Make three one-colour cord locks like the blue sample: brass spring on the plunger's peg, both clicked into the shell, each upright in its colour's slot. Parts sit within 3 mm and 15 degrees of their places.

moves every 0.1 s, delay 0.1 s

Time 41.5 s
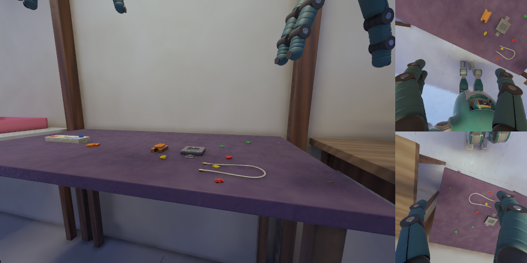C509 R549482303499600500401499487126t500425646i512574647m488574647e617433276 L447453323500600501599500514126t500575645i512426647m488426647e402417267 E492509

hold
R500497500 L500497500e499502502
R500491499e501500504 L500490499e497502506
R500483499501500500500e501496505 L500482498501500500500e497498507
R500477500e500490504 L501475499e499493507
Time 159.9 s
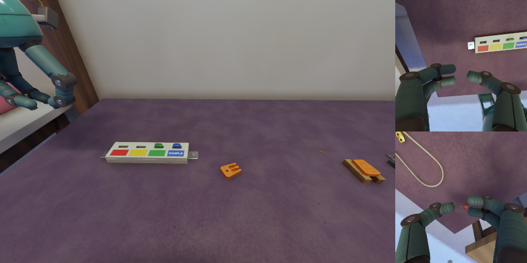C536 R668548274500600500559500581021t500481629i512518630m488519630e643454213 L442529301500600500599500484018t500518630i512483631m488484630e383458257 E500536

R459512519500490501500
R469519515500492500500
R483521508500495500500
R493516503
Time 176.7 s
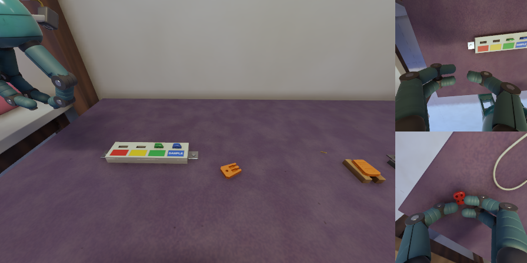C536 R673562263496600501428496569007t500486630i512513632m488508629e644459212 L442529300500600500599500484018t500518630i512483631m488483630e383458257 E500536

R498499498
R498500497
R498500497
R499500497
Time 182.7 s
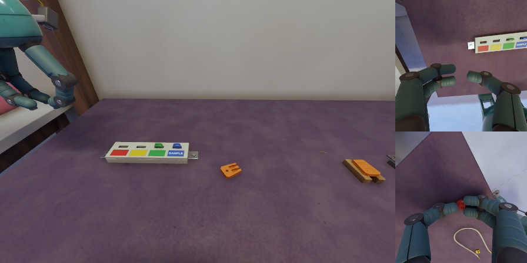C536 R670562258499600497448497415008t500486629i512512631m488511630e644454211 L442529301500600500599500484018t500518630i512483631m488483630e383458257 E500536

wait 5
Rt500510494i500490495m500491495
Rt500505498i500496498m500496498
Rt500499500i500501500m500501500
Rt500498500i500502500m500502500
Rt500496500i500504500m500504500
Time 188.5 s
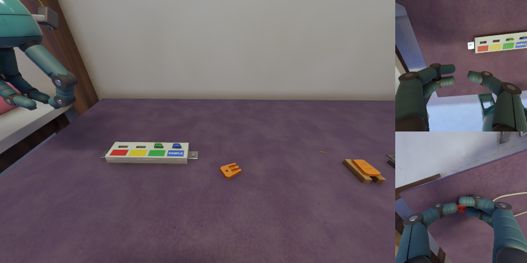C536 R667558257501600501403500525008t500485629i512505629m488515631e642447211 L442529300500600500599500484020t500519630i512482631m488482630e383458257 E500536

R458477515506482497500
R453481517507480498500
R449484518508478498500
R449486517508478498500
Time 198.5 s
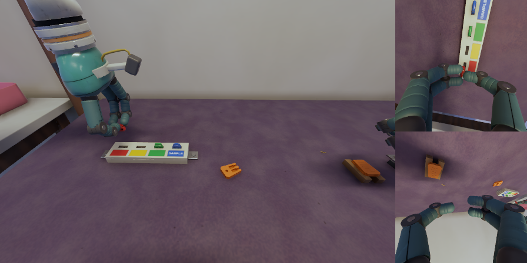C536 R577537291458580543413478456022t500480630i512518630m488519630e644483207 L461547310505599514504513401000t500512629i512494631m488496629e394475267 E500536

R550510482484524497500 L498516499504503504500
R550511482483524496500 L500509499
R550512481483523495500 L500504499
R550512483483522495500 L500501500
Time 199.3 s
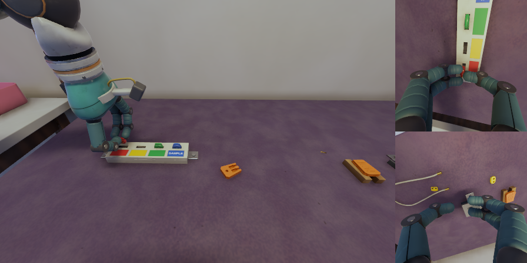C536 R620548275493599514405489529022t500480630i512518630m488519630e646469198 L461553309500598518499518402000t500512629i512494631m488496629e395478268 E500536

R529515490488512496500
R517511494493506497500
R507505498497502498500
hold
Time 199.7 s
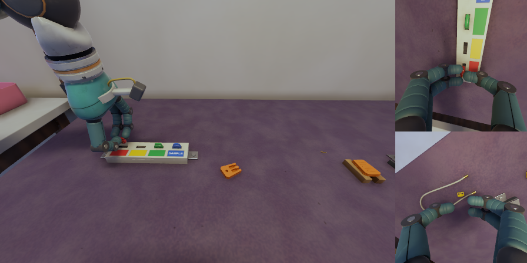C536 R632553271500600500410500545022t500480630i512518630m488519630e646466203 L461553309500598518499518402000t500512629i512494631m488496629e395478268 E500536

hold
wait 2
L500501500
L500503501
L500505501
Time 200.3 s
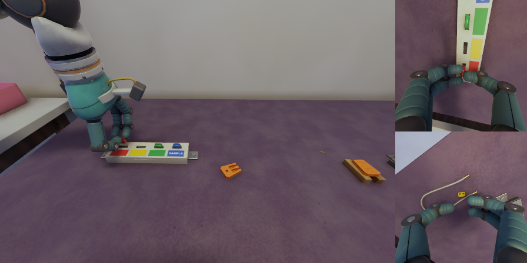C536 R632553272500600500411500545022t500480630i512518630m488519630e646467204 L461553309500598518499518402000t500512629i512494631m488496629e395478268 E500536

L500506501
L499506500
L499505500
L500505500
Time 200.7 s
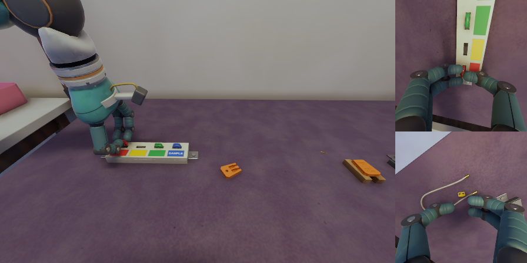C536 R632553272500600500411500545022t500480630i512518630m488519630e646467204 L461555310500598518499518402000t500512629i512494631m488496629e395480268 E500536

L500505500
L500506500
L500498501
hold
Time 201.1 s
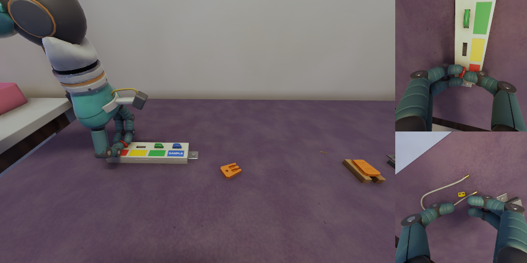C536 R632553272500600500411500545022t500480630i512518630m488519630e646467204 L460557310500598518499518402000t500512629i512494631m488496629e396481268 E500536

hold
hold
hold
hold
L499500499499493499500
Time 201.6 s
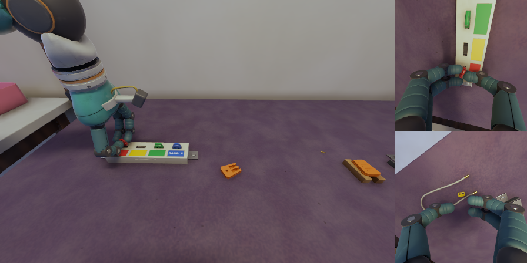C536 R632553272500600500411500545022t500480630i512518630m488519630e646467204 L460556310500598518499518402000t500512629i512494631m488496629e395480268 E500536

L498501499497486497500t500497499i500504498
L498502500496483496500
L498501500497482496500t500497498
L498501499497482496500
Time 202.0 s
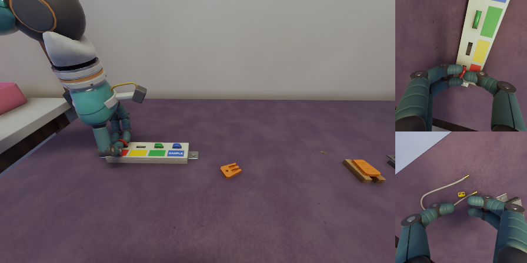C536 R632553272500600500411500545022t500480630i512518630m488519630e646467204 L460557309502599515519514403000t500512629i512494631m488496629e395481267 E500536

L498501499497484497500
L499501500498490498500
L500500500499496499500
hold
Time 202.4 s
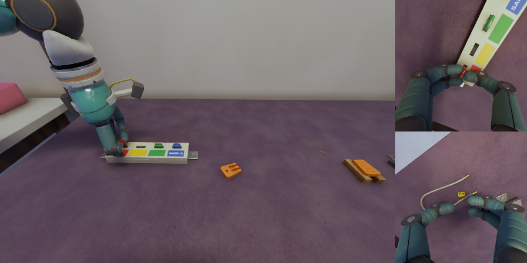C536 R632553272500600500411500545022t500480630i512518630m488519630e646467204 L459557309503599512538510408000t500512629i512494631m488496629e394482267 E500536

hold
hold
L500501500500498500500
L500503499500496500500
L500504499
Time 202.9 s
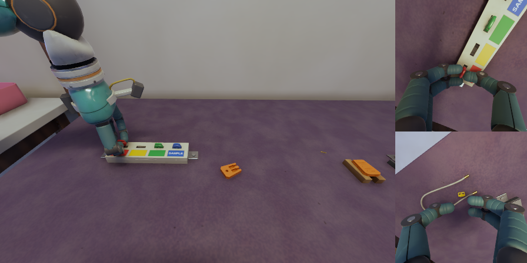C536 R632553272500600500411500545022t500480630i512518630m488519630e646467204 L459557309503599512540509409000t500512629i512494631m488496629e394482267 E500536

L500504499
Li500505497m500500501
L500500500i500506497
Lt500497499m500501501
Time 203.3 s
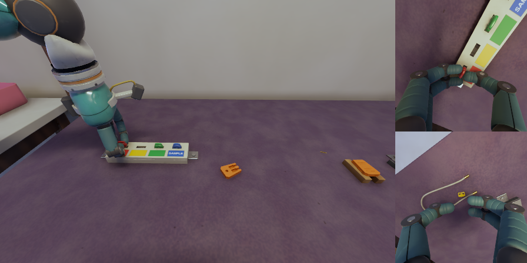C536 R632553272500600500411500545022t500480630i512518630m488519630e646467204 L459558309503599512542509410000t500512629i512494631m488496630e395483266 E500536

Li500506496m500501500
hold
hold
hold
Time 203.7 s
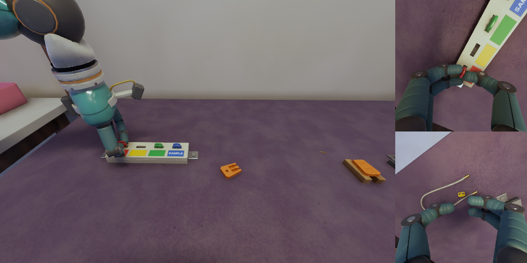C536 R632553272500600500411500545022t500480630i512518630m488519630e646467204 L459558309503599512541509409000t500512629i512494631m488497630e395483266 E500536

Lt500498499i500504498
Lt500499500i500501500
Lt500501500i500499500m500499500
Lt500503500i500497500m500497500
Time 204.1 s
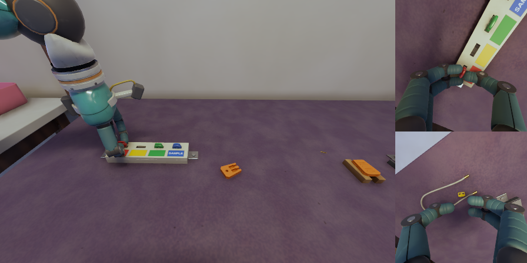C536 R632553272500600500411500545022t500480630i512518630m488519630e646467204 L459558309503599512541509409000t500512629i512494631m488497630e395483266 E500536

Lt500504500i500496500m500496500
Lt500506501i500493500m500492500
Lt500509501i500492499m500490500
Lt500508501m500491500
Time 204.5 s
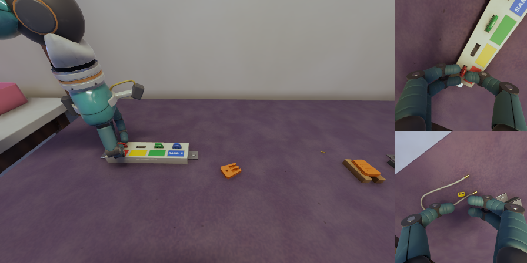C536 R632553272500600500411500545022t500480630i512518630m488519630e646467204 L459558309503599512541509409008t500516629i512489631m488491630e395483266 E500536

Lt500507501
Lt500505501
hold
hold
Lt500501501
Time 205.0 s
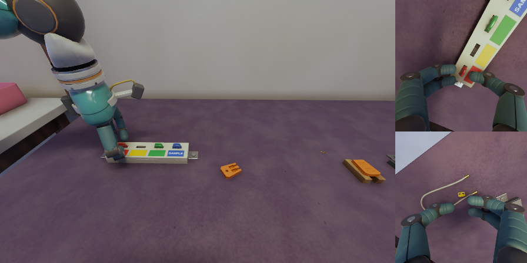C536 R632553272500600500411500545022t500480630i512518630m488519630e646467204 L459558309503599511541509409021t500523629i512484630m488484630e395483266 E500536

hold
Lt500500502
Lt500500502
Lt500499502
Rt500499500 L500500500
Rt500501499i500499500m500498500 L499498500
Rt500499500i500500501m500500501 L499494500t500499501
Rt500502499i500498500m500498500 L500489500
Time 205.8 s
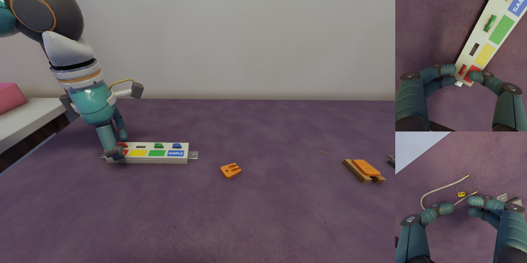C536 R632553272500600500411500545021t500480629i512518630m488518630e646467204 L459557309503599511542509409020t500521631i512484630m488484630e394483266 E500536

Rt500500501i500500501m500499500 L499483499500499500500t500497499
Rt500502499i500498499m500498499 L497474498500496500500t500496499
R500501500t500500501i500499500m500499500 L494465497499490500500t500497499
R500506500t500501500 L486458494497477499500
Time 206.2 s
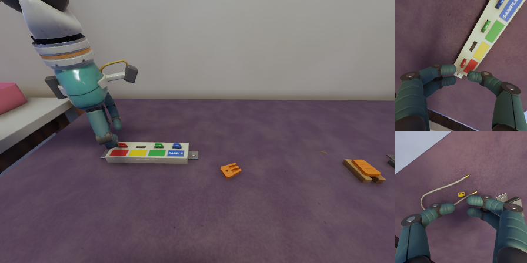C536 R632553272500600500411500545019t500481629i512517631m488517630e646467204 L458548308503599512546509411017t500518630i512484630m488484630e393479266 E500536

R500511500 L479455491496464498500
R500512500 L473460489494454498500
R500512500 L472471488493453499500
R500512500 L476488490493458500500
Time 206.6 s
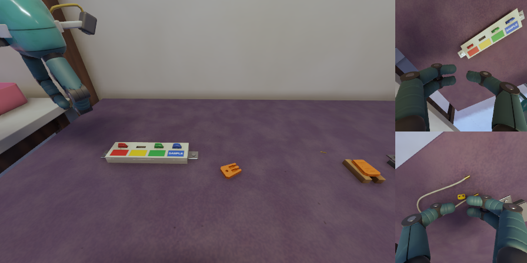C536 R632557272500600500411500545019t500481629i512517631m488517631e646470204 L449530304501600506586502449016t500517630i512484630m488484630e387469261 E500536

R500510501 L482500492495469500500
R500507500 L491503496497483500500
L497501499
hold
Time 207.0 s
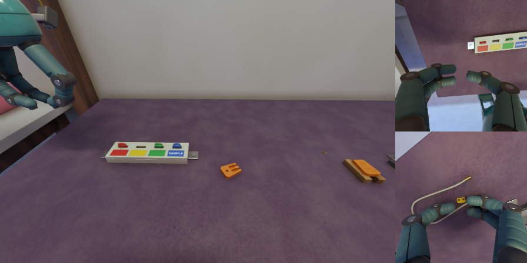C536 R632561272500600500411500545018t500481629i512517631m488517631e646473204 L443529300500600500599500484016t500517630i512484630m488484630e382467257 E500536

hold
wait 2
R500500500500499500500
R500503500
R500505500
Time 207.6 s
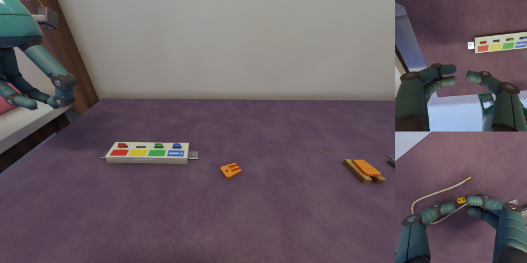C536 R632561272500600500410500544018t500481629i512517631m488517631e646473204 L442529300500600500599500484016t500517630i512484630m488484630e382467257 E500536

R500506500
R500506500
R500506500
R500500500i500501501
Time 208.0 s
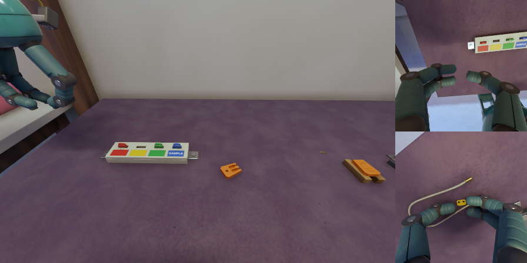C536 R632563272500600500410500544018t500482629i512516630m488517630e646475204 L442529300500600500599500484016t500517630i512484630m488484630e383467257 E500536

hold
hold
hold
hold
R501500500
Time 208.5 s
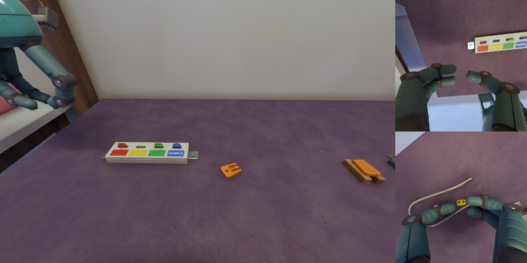C536 R632563272500600500410500544018t500482629i512516630m488517631e646475204 L442529300500600500599500484016t500517630i512484630m488484630e382467257 E500536

R501500500500502500500
R500500501500505500500i500501500
R500500501500506500500
R500500502500504500500
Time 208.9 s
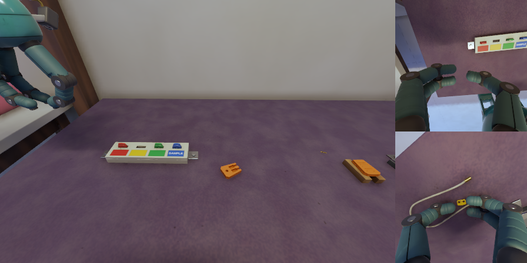C536 R632562272500600500412500548018t500482629i512516630m488517631e646475204 L442529300500600500599500484016t500517630i512484630m488484630e382467257 E500536

Ri500502501
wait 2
Rt500505500i500497501m500495500
Ri500496501
Rt500505500m500495500
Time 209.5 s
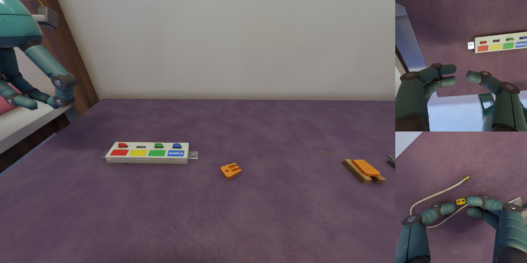C536 R632562272500600500413500550017t500482629i512516630m488516631e646475205 L442529301500600500599500484016t500517630i512484630m488484630e382467257 E500536

Rt500504500i500496501m500496500
Rt500498500i500500501m500499500
R501501500t500500499i500499499m500499499
R501501500t500502498i500498498m500499499
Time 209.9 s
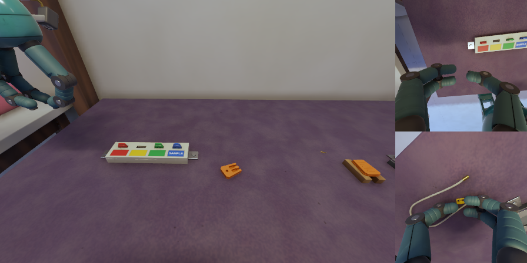C536 R632562272500600500413500550009t500486630i512513631m488511631e646475205 L442529300500600500599500484016t500517630i512484630m488484630e383467257 E500536

Rt500504499i500497499m500497499
hold
Rt500503499
hold
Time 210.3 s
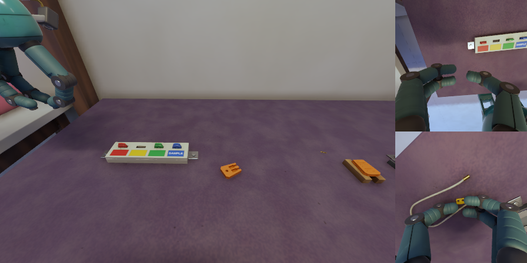C536 R632562272500600500413500550008t500486630i512513631m488509630e646475205 L442529300500600500599500484016t500517630i512484630m488484630e382467257 E500536

R500500500i500496498
hold
Rt500502498i500497498m500501500
Rt500501499i500497499
R500501500
hold
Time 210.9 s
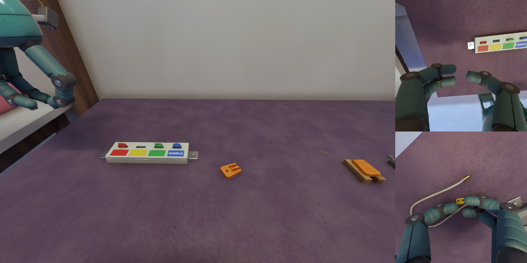C536 R632562272500600500413500550007t500486629i512513631m488509630e646475204 L442529300500600500599500484016t500517630i512484630m488484630e382467257 E500536

Rt500502499i500497499
R500501500
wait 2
R500501500500492500500t500503499m500499500
R499501500500484500500i500496499
R499500500500482500500
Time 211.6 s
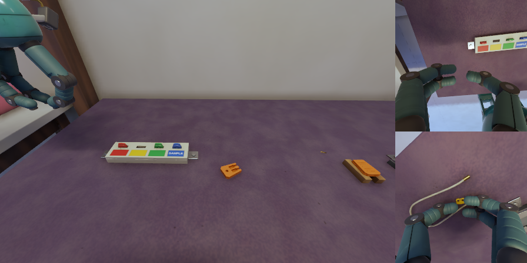C536 R632562272500600500411500546008t500486630i512513631m488509630e646475205 L442529301500600500599500484016t500517630i512484630m488484630e382467257 E500536

R499500500500483500500t500502499i500496498
R500500500500489500500
hold
Rm500501500
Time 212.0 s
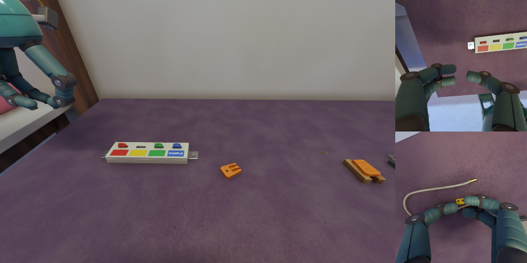C536 R631562272500600500403500524007t500486630i512513631m488508630e646475205 L442529300500600500599500484016t500517630i512484630m488484630e382467257 E500536

hold
Ri500497499
Rt500501500i500499500m500499500
Rt500499500i500501500m500501500
Rt500497500i500502500m500502500
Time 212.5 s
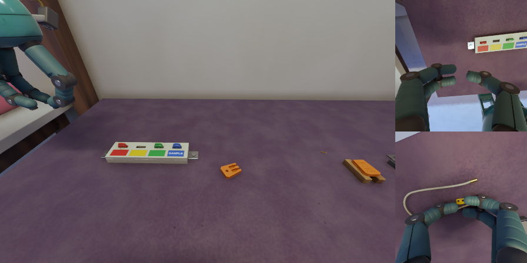C536 R632562272500600500403500524008t500486630i512513631m488509630e646475205 L442529301500600500599500484016t500517630i512484630m488484630e382467257 E500536

Rt500496500i500504500m500504500
Rm500506501
hold
Rm500504501
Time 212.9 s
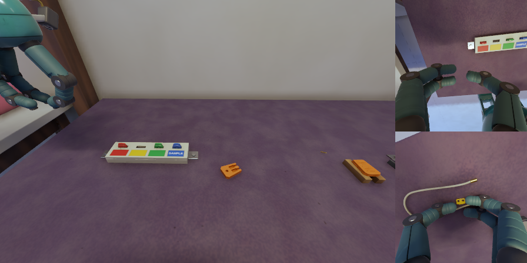C536 R632562272500600500403500524014t500483630i512516631m488512630e646475205 L442529301500600500599500484016t500517630i512484630m488484630e382467257 E500536

Ri500500499
hold
hold
Rt500501500
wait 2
R500501500500504500500t500505500i500495500m500495500
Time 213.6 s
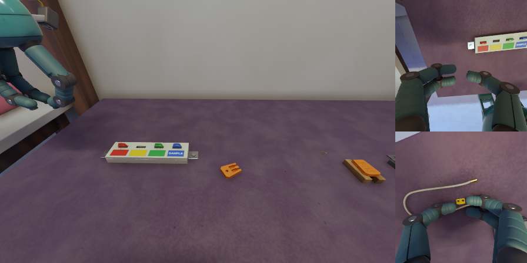C536 R632562272500600500403500524016t500483630i512516631m488516631e646475205 L442529300500600500599500484016t500517630i512484630m488484630e382467257 E500536

R500502500500511499500
R501501500500512499500t500505500i500495500m500495500
R500501500t500500499i500500499m500500499
R500501500t500501498i500498498m500499499
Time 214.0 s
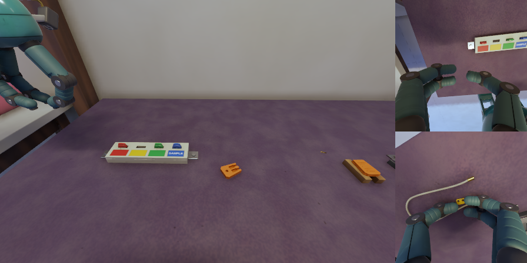C536 R632562272501600500407501536009t500487630i512513631m488511631e646475205 L442529301500600500599500484016t500517630i512484630m488484630e382467257 E500536

Rt500502498
Ri500497499m500498499
hold
hold
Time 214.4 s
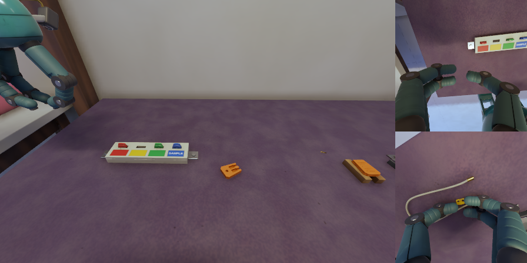C536 R632563272500600500407500536008t500486629i512513630m488510630e646475205 L442529300500600500599500484016t500517630i512484630m488484630e382467257 E500536

Rt500503498
hold
hold
R500496500
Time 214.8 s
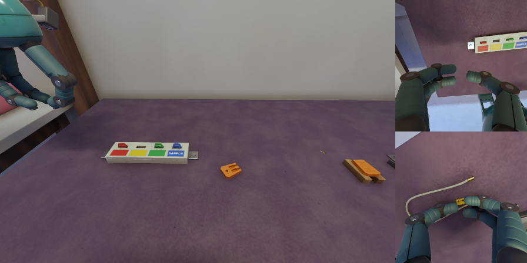C536 R632563272500600500407500536008t500487629i512513631m488510629e646475205 L442529300500600500599500484016t500517630i512484630m488484630e382467257 E500536

R499492501
R497486503
R495481506
R487475514
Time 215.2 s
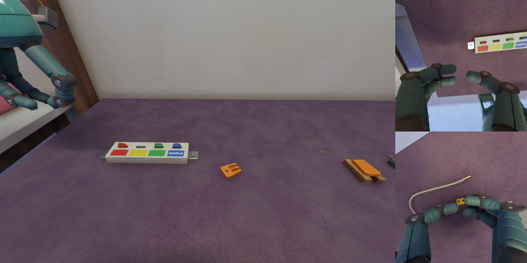C536 R631558273501600500407501536008t500487629i512513631m488510629e646473205 L442529300500600500599500484016t500517630i512484630m488484630e382467257 E500536

R479472522
R472474530
R467479534
R465485537500500501500
